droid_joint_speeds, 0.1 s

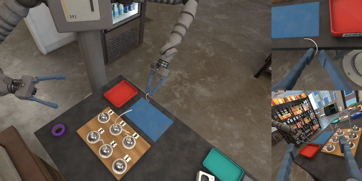R joints 20 54 -31 108 -57 51 -80, 497 -132 179, 24 97 -7, 94 -25 -25, 124. L joints 83 83 -120 121 75 -22 161, 442 314 1, 46 -46 -76, -86 -45 -24, 15. Camera 1002 81 756, -61 16 -78, 21 98 4

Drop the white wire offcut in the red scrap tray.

[0.00, 0.00, 0.00, 0.00, 0.00, 0.00, 0.00, 0.00, 0.00, 0.00, 0.00, 0.00, 0.00, 0.00, 0.00, 0.88]
